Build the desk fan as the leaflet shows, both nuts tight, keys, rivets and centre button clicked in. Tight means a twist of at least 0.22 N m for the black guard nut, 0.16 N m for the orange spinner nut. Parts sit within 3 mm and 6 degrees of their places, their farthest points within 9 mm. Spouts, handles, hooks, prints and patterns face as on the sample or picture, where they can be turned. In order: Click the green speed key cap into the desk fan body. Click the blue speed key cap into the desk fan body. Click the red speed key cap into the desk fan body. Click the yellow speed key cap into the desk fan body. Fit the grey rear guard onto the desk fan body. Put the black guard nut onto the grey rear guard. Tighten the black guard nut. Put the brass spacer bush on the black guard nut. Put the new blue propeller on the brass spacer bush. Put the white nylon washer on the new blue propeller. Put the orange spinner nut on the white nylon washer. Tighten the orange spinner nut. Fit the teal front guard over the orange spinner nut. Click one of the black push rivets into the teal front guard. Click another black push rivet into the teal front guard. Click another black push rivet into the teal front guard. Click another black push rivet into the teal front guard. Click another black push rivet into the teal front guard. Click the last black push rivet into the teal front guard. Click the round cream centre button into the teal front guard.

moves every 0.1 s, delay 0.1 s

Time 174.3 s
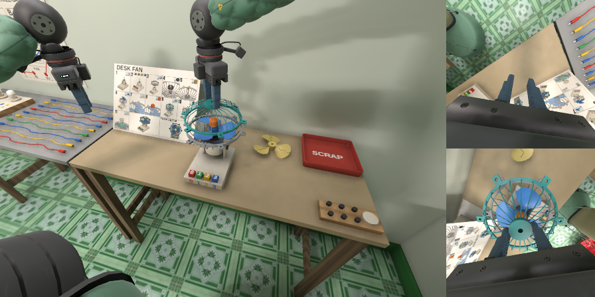C540 R491568382500600500548500412045e586467310 L396569377500600500453500588028e316566295

R501512499
R501511498
R501507498
R500505499
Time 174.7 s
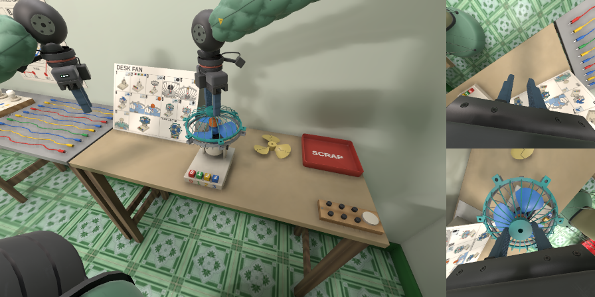C540 R491574382500600500548500412045e585470311 L396569377500600500453500588028e316566294

R500503499
R501502498
R501502498
hold
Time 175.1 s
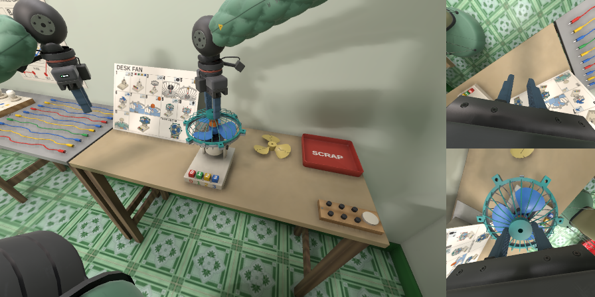C540 R491576382500600500548500412045e585470312 L396569377500600500453500588028e316566294

R500500499
hold
hold
R501498499
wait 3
R500499498500500500512
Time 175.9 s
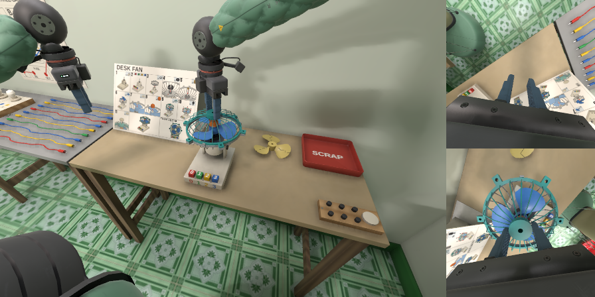C540 R491577382500600500548500412045e585471312 L396569377500600500453500588028e316566294

hold
hold
hold
R501495498
R502487498
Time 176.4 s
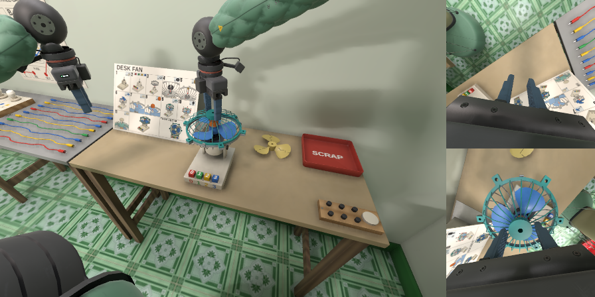C540 R491577382500600500548500412057e585471312 L396569377500600500453500588028e316566295

R507480494500498500466
R518479486500494500500
R531484477500491501500
R543495469500487501500
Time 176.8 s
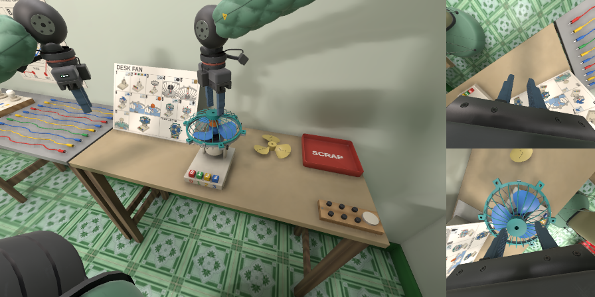C541 R494570379500600500552500414056e590468308 L396569377500600500453500588028e316566294

R549506465500485500500
R550513463500484500500
R549518463500484499500
R548521465499485499500e542512483
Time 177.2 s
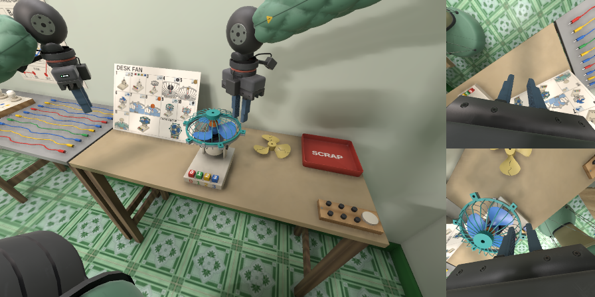C540 R514572365499600500569501428023e612468299 L396569377500600500453500588028e316566295

R548522465499485500500e543514482
R548523465500485500500
R547525465500485500500
R546527465500485499500
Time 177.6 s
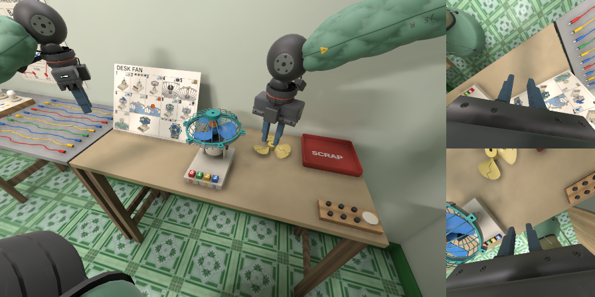C540 R535583350499600500584501445023e632473288 L395569377500600500453500588028e316566295

R546527466500486499500e538521477
R546529466499486500500e538522475
R545529467499486500500
R544530468500486499500
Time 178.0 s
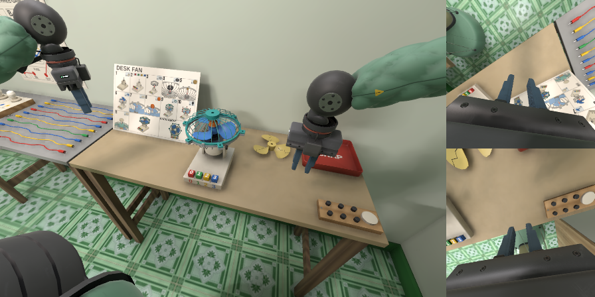C540 R555595335499600500594500466023e651482276 L395569377500600500453500588028e315566295

R540530470500487499500
R533527475500489500500e536543477
R524522482500492500500e534550482
R516516489e521538491
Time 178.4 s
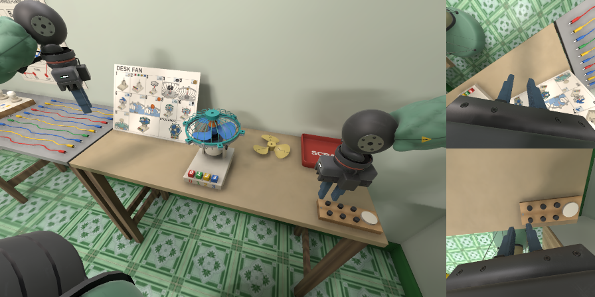C540 R572609323500600500599500485023e668497263 L395569377500600500453500588028e315566295

R508509494500498499500e510521499
R502503497
hold
hold
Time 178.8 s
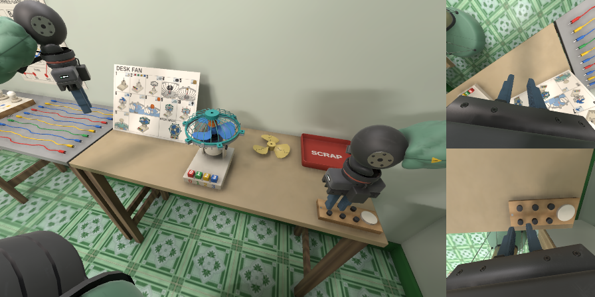C540 R576614320500600500599500489023e674508259 L394569377500600500453500588028e315566295

hold
hold
hold
hold
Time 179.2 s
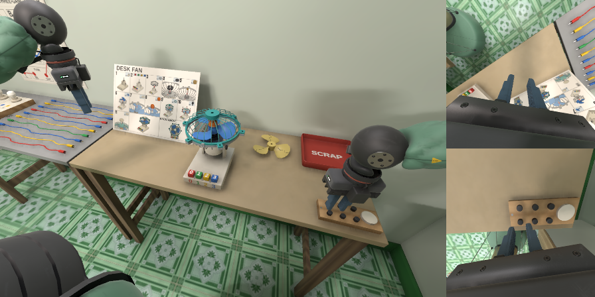C540 R576614320500600500599500489023e674508259 L395569377500600500453500588028e315566295

hold
R501503499
R501508498
R501511498
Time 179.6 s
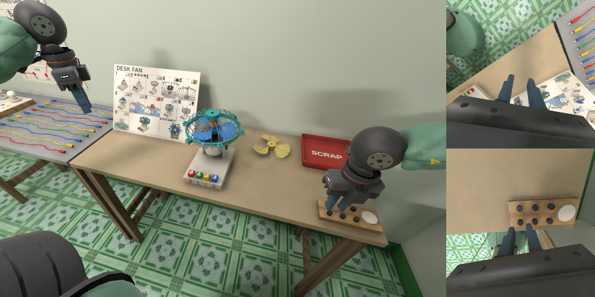C540 R576615320500600500599499489023e674508259 L395569377500600500453500588028e315566295

R500513498e504518507
R500512499e506522506
R501510498e505520505
R501507499
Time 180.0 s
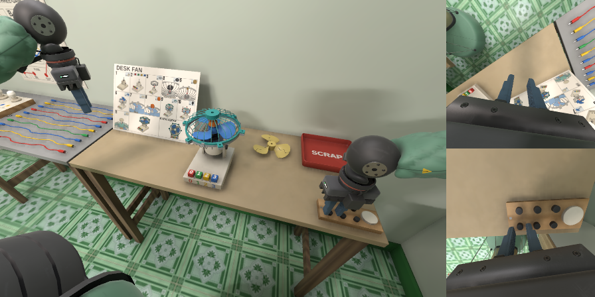C540 R576621319500600499599500489023e676514261 L395569377500600500453500588028e315566295

R500504499
hold
R500500499
R501500499500500501477
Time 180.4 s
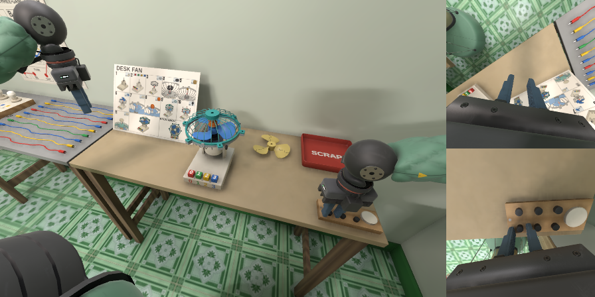C540 R576623319500600500599499489023e676517262 L395569377500600500453500588028e315566295

R501499499
hold
hold
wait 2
R500490499
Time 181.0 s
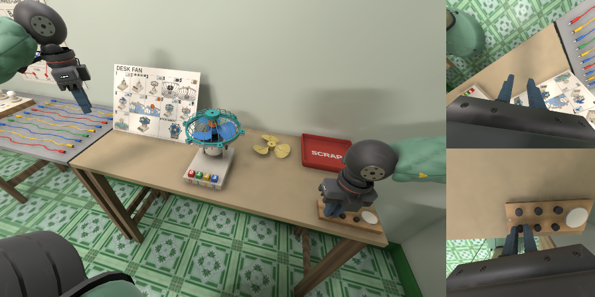C540 R576623319500600499599500489012e677518261 L395569377500600500453500588028e315566295

R500479499
R495469501500499500500
R488463504e490479506
R475462511500497500500e479473522
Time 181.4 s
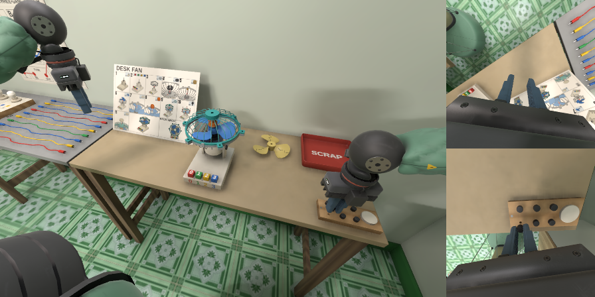C540 R575615320500600500599500490012e676514259 L395569377500600500453500588028e315566295

R462464517500495500500
R455469521500494500500
R452472522500494500500e464479545
R450473522501494500500e459480546
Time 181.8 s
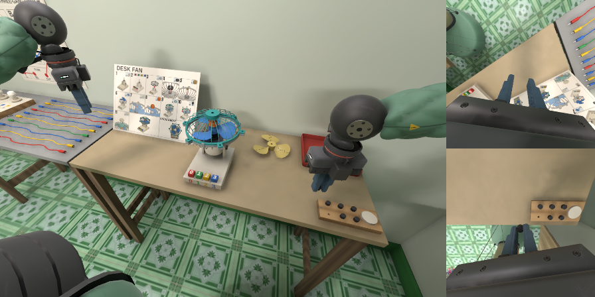C540 R560599327500600499600500496012e666503272 L395569377500600500453500588028e315566295

R449475522501493501500e458483544
R448478522500493501500e456488544
R447479523500493501500e456491542
R448481524500493501500e454493540
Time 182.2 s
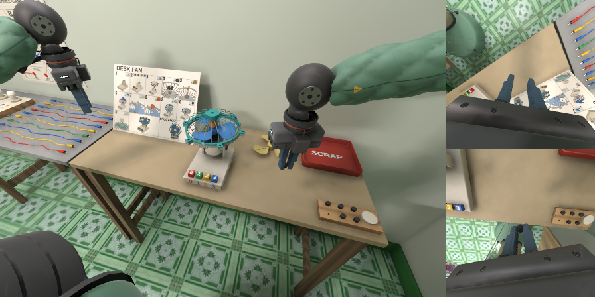C540 R538589337501600499600500506012e648494290 L395569377500600500453500588028e315566295

R447482524501493500500
R448484523501494500500
R450487522501494501500
R457491519500494501500
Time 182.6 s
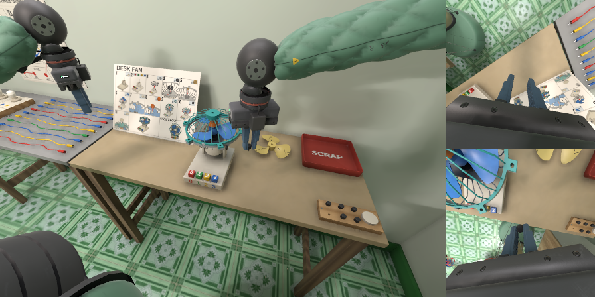C540 R514581349501600499599499516012e627490306 L395569377500600500453500588028e316566294

R464495515500495501500
R477500510e474503516
R489502505501499500500e483503510
R496501501
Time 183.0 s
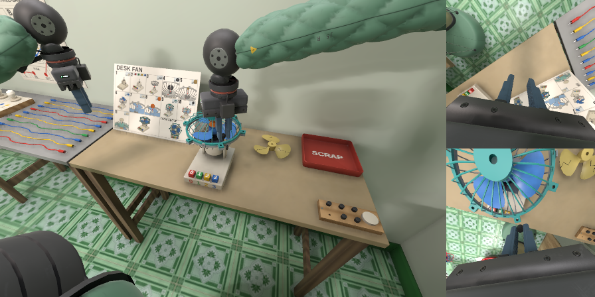C540 R499580356500600499597500523012e614491315 L395569377500600500453500588028e316566294

hold
hold
hold
hold
hold
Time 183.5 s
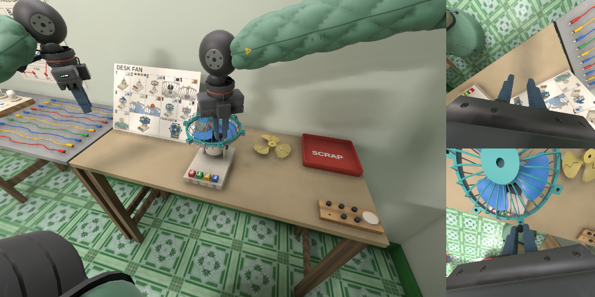C540 R497580357500600500597500524012e612491316 L395569377500600500453500588028e316566295

hold
R501503498
R501507498
R500507498
R500506499
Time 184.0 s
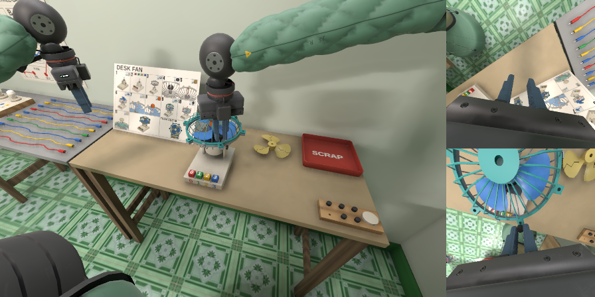C540 R497582356500600500597500524012e612492316 L395569377500600500453500588028e316566295

R501505499
R501504498
R501503498
R500503499
